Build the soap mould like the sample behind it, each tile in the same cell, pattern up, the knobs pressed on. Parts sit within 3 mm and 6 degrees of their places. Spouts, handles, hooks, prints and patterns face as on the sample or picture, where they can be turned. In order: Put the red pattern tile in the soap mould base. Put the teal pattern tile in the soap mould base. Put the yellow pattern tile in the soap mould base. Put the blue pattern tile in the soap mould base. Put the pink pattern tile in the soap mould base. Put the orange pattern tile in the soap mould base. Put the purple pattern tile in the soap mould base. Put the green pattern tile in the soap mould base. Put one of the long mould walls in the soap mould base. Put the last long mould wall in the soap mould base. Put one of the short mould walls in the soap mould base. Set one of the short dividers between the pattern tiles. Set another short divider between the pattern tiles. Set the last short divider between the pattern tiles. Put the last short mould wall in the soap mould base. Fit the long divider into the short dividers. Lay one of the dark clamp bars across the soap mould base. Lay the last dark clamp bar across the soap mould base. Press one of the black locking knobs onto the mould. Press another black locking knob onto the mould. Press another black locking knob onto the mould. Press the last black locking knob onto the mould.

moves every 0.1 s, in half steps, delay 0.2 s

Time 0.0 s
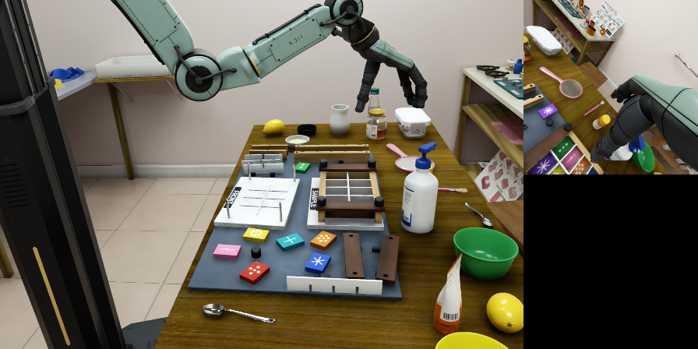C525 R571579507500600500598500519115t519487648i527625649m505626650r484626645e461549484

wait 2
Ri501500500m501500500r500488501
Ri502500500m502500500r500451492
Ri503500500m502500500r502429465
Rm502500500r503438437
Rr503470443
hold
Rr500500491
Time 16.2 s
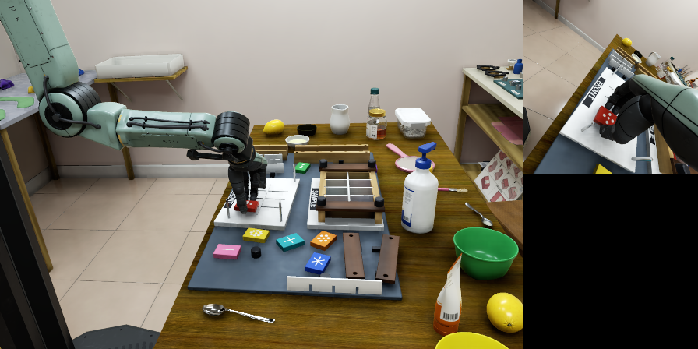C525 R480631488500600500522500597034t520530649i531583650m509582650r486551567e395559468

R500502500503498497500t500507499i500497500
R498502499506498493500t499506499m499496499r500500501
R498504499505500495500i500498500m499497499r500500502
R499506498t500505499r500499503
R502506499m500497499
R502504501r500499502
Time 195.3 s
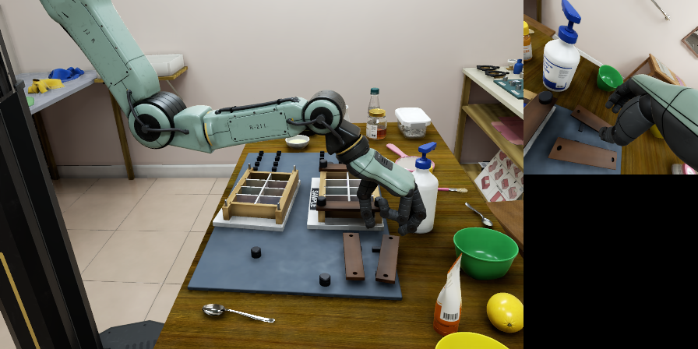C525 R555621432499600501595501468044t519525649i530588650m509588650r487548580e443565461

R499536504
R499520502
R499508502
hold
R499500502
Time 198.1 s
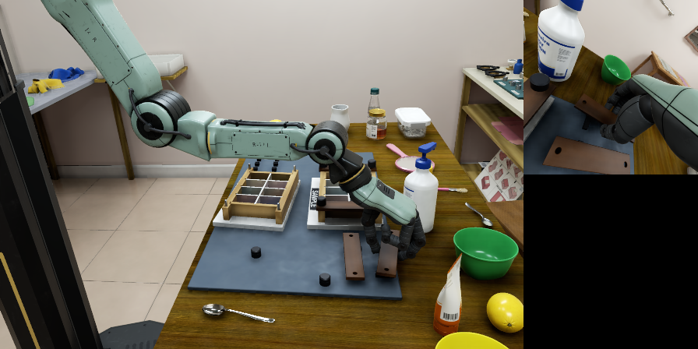C525 R555629432500600500595500467032t519531649i531581650m508582650r487549575e443566461

R467444522500478500500m500495498r500501497
R440464536500460500500
R420486549499446502500r500501497
R410498554501440502500
R410500556502438501500
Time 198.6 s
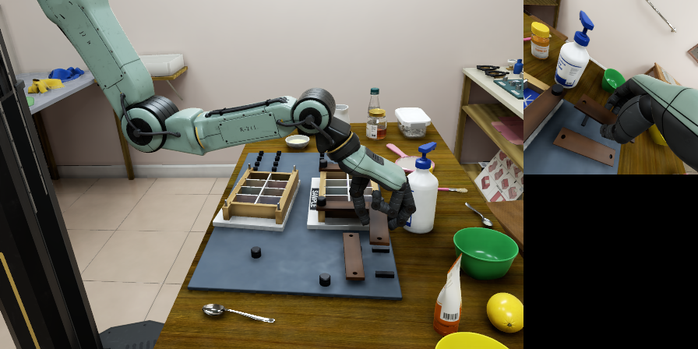C525 R546616438501600499599499489032t519530649i530581650m508581650r487549571e431570463

R410500556502438501500r500501498
R410500556501438502500
R410500556501440502500
R408500556501440502500
R410500556501438502500
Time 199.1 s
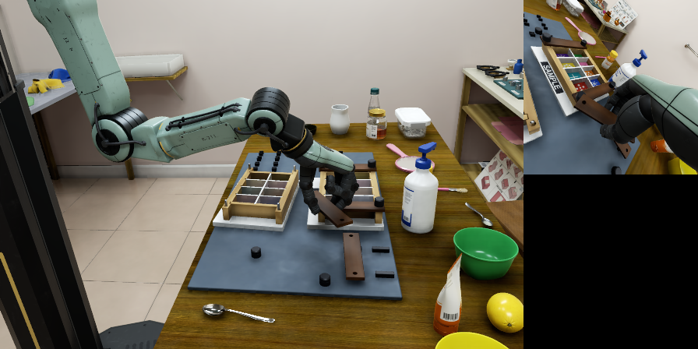C525 R521615453501600499589500545032t519530649i530581650m508581650r487551568e416575467

R410500556501438502500
R410500556501438502500
R410502554501440502500
R420506551501444504500
R433512542501454504500
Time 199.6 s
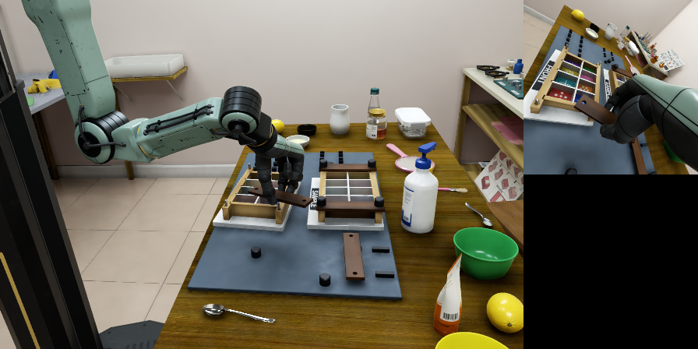C525 R496614469502600499550500586032t519530649i530581650m508581650r487551567e405576471

R460524524503472503500
R487534509
R499524502
R500508500499500502500
hold
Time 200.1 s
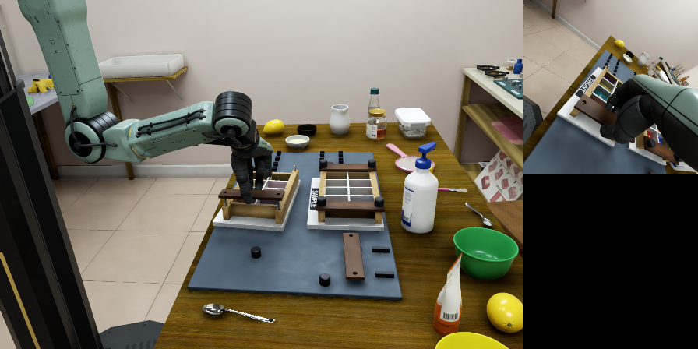C525 R484620476500600500524500597032t519530649i530581650m508581650r487551567e402577473

hold
R498500499499500502500
R498500499499502504500
R499502502
hold
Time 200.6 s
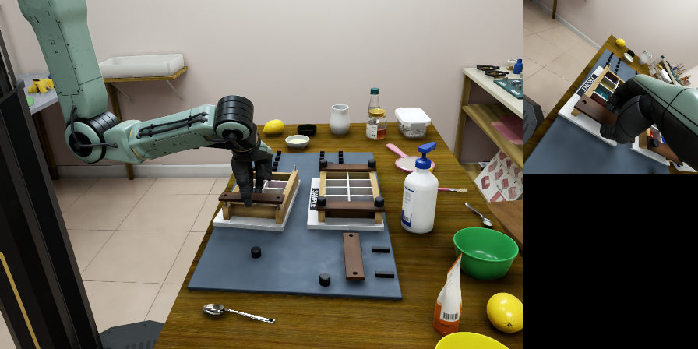C525 R484620476499600500524501597032t519530649i530581650m508581650r487551567e402576473

R500504500
R500506500
R500508500
R500506500
R500506500
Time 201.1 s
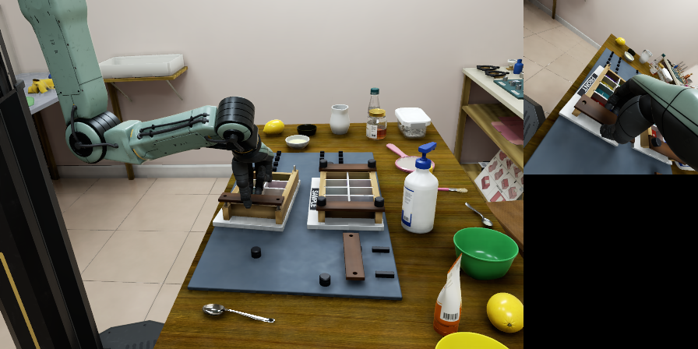C525 R484621476498600499525501597032t519530649i530581650m508581650r487551567e402577473

R500508500
hold
hold
hold
R500506500
